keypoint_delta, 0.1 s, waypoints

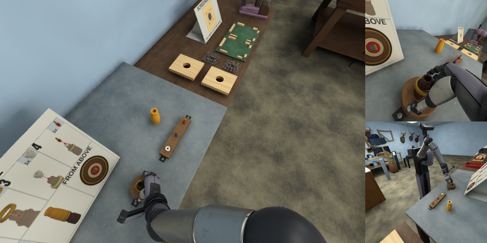R -115 635 105, -51 86 8, 15 -1 99, 53, tips 13 -5 104, 12 85 104, 5 37 61, -9 34 54. Base. Camera 689, 4 87 50, 100 -4 0

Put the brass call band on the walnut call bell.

R500500500498500493502501507t500495500i501504500m500500502r500500502 B500501500
